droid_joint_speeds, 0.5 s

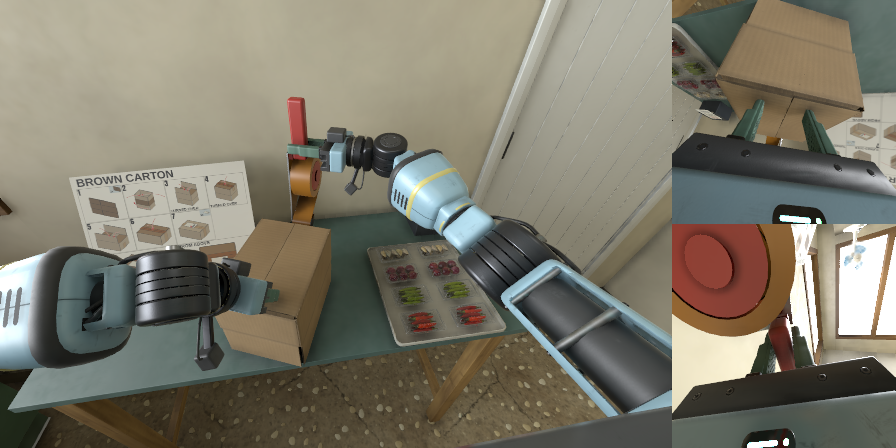R joints 80 9 -44 41 126 -49 -79, 708 -10 353, 38 93 -1, -93 38 -1, 22. L joints 85 39 -84 128 46 -79 67, 435 83 205, 54 -24 -81, 39 92 -2, 55. Torso joints 505. Base. Head -9 40. Camera 114 -12 620, 76 -11 -64, -15 -99 0

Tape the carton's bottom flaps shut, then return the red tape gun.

[-0.19, 0.11, -0.07, 0.40, -0.04, 0.20, 0.11, 1.00, 0.01, 0.00, 0.00, 0.00, 0.00, 0.00, 0.00, 0.49, -0.001, 0.000, 0.000, 0.000, 0.00, 0.00]
